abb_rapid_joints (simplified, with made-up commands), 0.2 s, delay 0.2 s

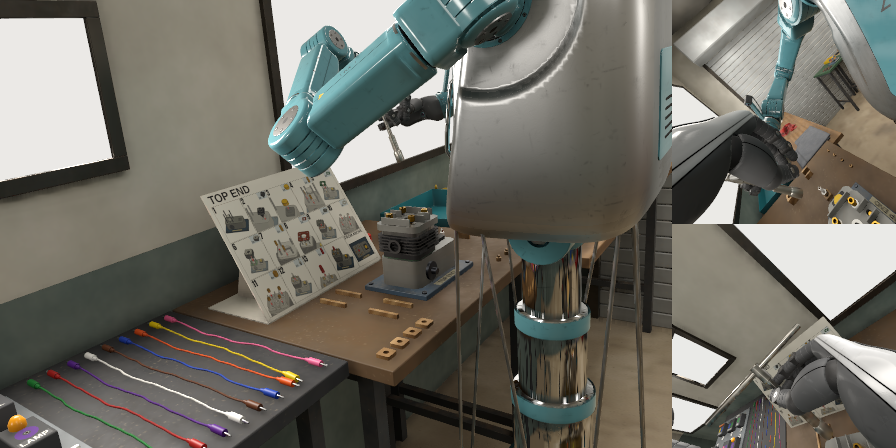R joints 14 72 -40 128 16 -6 147, 405 -157 372, 16 98 -6, 94 -17 -30, 4, tips 15 38 123, 21 56 124, 4 56 125. L joints 55 12 -51 103 88 -73 -33, 334 -91 381, -9 -33 -94, 25 90 -35, 4, tips 16 -37 124, 24 -56 126, 6 -56 125. Torso joints 510. Base. Camera -280 970 498, 58 -77 -26, -81 -58 -10
T_ROB_R: MoveAbsJ [13.5,72.2,-40.0,128.3,15.8,-6.2,146.6], v10, fine, tool0;
T_ROB_R: g_MoveTo 3.6;
T_ROB_R: Set_thumb [15.1,37.8,123.5];
T_ROB_R: Set_index [21.3,56.5,124.3];
T_ROB_R: Set_middle [3.7,56.5,124.9];
T_ROB_L: MoveAbsJ [54.7,11.9,-51.5,102.6,88.0,-73.5,-32.8], v10, fine, tool0;
T_ROB_L: g_MoveTo 3.6;
T_ROB_L: Set_thumb [15.5,-37.4,124.1];
T_ROB_L: Set_index [24.2,-55.8,125.6];
T_ROB_L: Set_middle [6.3,-56.2,125.3];
Set_torso [510.3];
Set_base [0.0,0.0,0.0];

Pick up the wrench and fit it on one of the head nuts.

T_ROB_R: MoveAbsJ [13.4,72.3,-39.9,128.3,15.9,-5.9,146.7], v10, fine, tool0;
T_ROB_R: g_MoveTo 0.0;
T_ROB_R: Set_thumb [17.4,53.0,117.4];
T_ROB_R: Set_index [20.2,48.8,120.8];
T_ROB_R: Set_middle [4.2,50.0,122.0];
T_ROB_L: MoveAbsJ [54.7,11.8,-51.5,102.5,87.9,-73.4,-32.8], v10, fine, tool0;
T_ROB_L: g_MoveTo 4.1;
T_ROB_L: Set_thumb [15.5,-37.0,124.3];
T_ROB_L: Set_index [24.5,-55.9,125.4];
T_ROB_L: Set_middle [6.1,-56.8,125.6];
Set_base [6.4,25.6,-1.7];
